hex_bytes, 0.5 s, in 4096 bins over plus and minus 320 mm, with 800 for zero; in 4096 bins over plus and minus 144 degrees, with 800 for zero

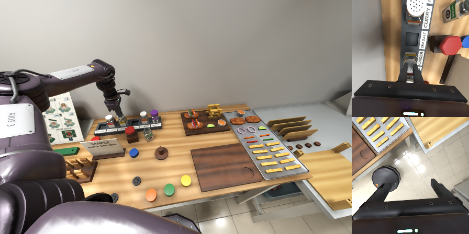R 581 350 33, 0 100 0, 94 0 -34, 110. L -346 496 529, 0 100 0, 15 0 -99, 14. Base. Head 20 44. Camera 619, 0 70 71, 100 0 0

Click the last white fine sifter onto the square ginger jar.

7FC80780280080080000080380B84A800800800DF9800800800800800
